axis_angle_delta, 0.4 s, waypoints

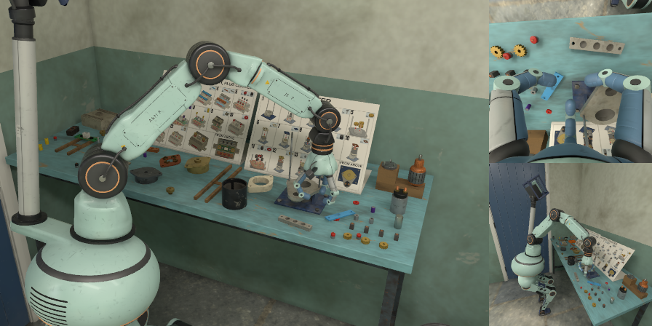R 322 -462 77, -3 -3 -100, 53 85 -4, 47, tips 0 -31 133, 27 16 133, -27 16 133. Base. Camera -867 -783 783, 81 38 -44, 43 -90 1

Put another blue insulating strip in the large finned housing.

position: 4.7 -5.0 -3.1; rotation: 0.41 0.27 -0.87 3.0; gripper: 4.7; index: 0.0 0.0 0.0; middle: 0.0 0.0 0.0
